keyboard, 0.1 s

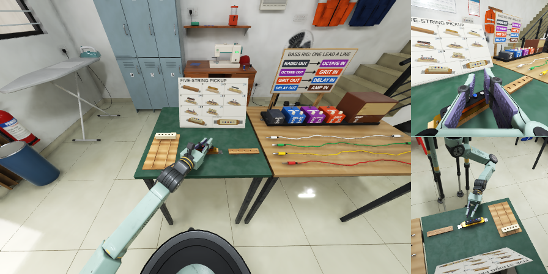R 7 460 468, 52 8 85, 85 1 -53, 18. Base. Camera 548, 0 67 74, 100 0 0

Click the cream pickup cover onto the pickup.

> a6 r3 w3 k2 e2 j3 z24
